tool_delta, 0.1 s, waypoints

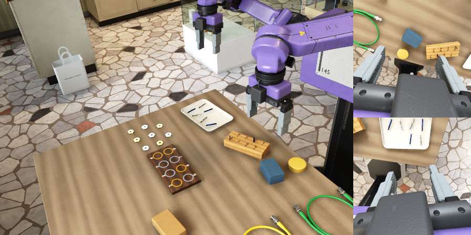R 59 515 1116, -3 100 -4, -72 1 69, 61. L 178 542 702, 0 100 0, -57 0 82, 94. Camera 778, -6 59 81, 99 10 0

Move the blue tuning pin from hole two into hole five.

R522436542504505482492 L500500500
